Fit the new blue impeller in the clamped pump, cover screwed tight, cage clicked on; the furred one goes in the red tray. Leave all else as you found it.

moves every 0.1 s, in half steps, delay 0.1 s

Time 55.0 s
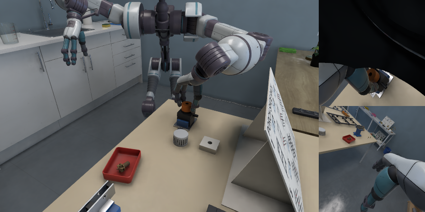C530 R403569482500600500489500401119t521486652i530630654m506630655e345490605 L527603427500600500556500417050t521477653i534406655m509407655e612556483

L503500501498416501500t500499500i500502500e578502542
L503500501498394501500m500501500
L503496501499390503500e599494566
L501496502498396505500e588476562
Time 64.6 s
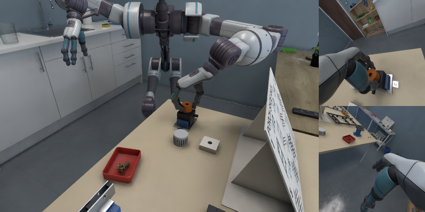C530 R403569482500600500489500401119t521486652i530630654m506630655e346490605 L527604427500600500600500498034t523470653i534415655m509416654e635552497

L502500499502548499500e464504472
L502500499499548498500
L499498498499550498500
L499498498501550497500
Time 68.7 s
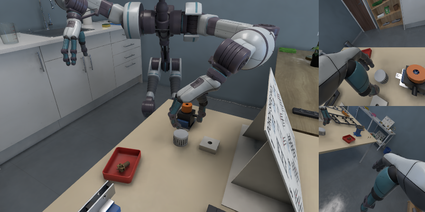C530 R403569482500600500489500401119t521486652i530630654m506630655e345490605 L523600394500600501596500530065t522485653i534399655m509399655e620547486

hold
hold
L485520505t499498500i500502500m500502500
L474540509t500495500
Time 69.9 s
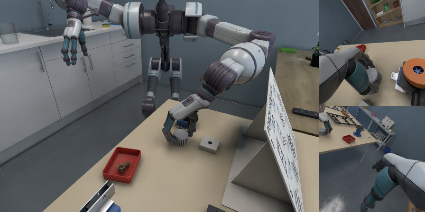C530 R403569482500600500489500401119t521486652i530630654m506630655e345490605 L517619396500600500596500530052t522479653i534406655m509406655e617556485

Lt499501500i500506500m500501500
Lt499500500i500501500m500501500
Lt501487498i499505499m500506498
Lt502473495i499510498m500512497
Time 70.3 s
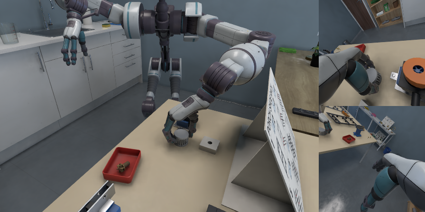C530 R403569482500600500489500401119t521486652i530630654m506630655e345490605 L517619396500600500596500530050t521479653i534409655m509408655e617556485

L500496500t503466491i498515496m499515495
L501474502t503468492m499515495
L502448505t503467492i498518496m499518495
L506418524e525458511
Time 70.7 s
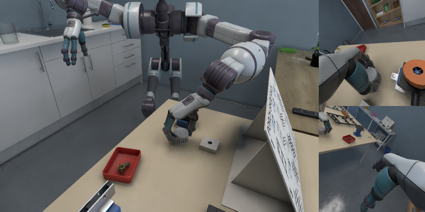C530 R403569482500600500489500401119t521486652i530630654m506630655e345490605 L518614397500600500595500530047t522476653i534409654m508408654e618554485

L512402543e539448520
L518390556500498500500e550446529
L521396567e551452532
L525412581e560460543
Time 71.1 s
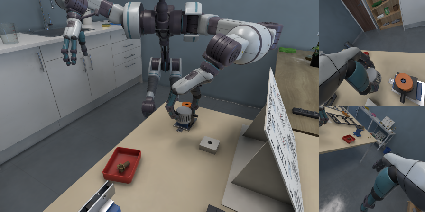C530 R403569482501600500489500401119t521486652i530630654m506630655e345491605 L521593407500600499595500531047t522477653i534410655m508409654e628543491

L527438591e563470549
L526490585503498501500
L522534569
L512560543
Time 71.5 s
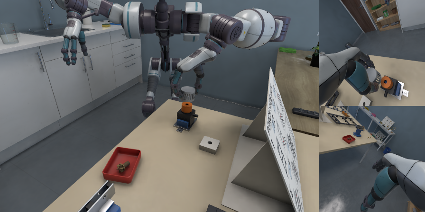C530 R403569483501600500489500401119t521486652i530630654m506630655e345490605 L526588425500600499595500532047t522477653i534410655m508409654e640541501

L504554520
L501546506
L501536502e503508503
L501534502
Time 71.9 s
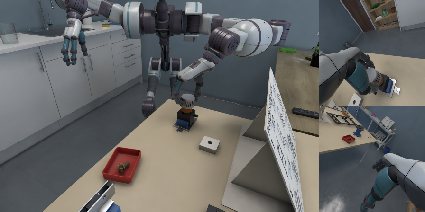C530 R403569482501600500489500401119t521486652i530630654m506630655e345490605 L527598427500600500595500532047t522477653i534410655m508409654e641544502

L500530500
L500520500
hold
hold
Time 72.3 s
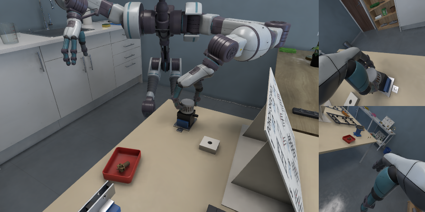C530 R403569482500600500489500401119t521486652i530630654m506630655e345490605 L527602427500600500595500531047t522477653i534410655m508409654e641546502

hold
hold
L500508500
L500514500
L500518500
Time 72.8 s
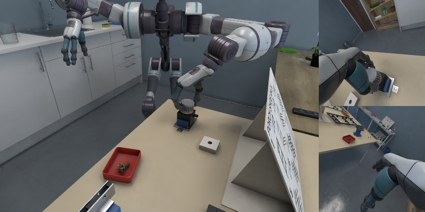C530 R403569482500600500489500401119t521486652i530630654m506630655e345490605 L526603428500600500595500531047t523477653i534410655m508409654e641546502

L501518497
L503522497
L503526497
L503528497
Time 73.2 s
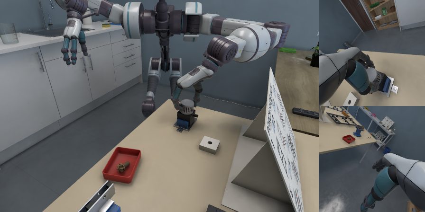C530 R403569483500600500489500401119t521486652i530630654m506630655e345490605 L526604428500600500595500531047t523477653i534410654m508409654e641547502

L503524497
L502516495
L502506495
L503498497
